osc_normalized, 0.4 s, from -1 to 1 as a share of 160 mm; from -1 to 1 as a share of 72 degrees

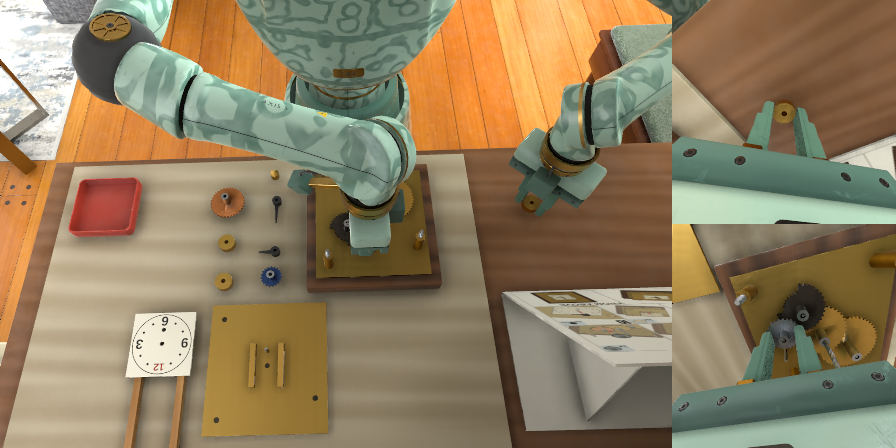R 533 13 73, 0 0 -100, -100 -1 0, 26. L 461 280 38, 1 0 -100, 68 73 1, 26. Base. Camera 818 -17 706, -44 -2 -90, 2 100 -3

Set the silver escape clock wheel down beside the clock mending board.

[-0.001, -0.001, -0.005, 0.000, 0.000, 0.000, 1.00, 0.000, 0.000, 0.000, 0.000, 0.000, 0.000, 1.00, 0.000, 0.000, 0.000]
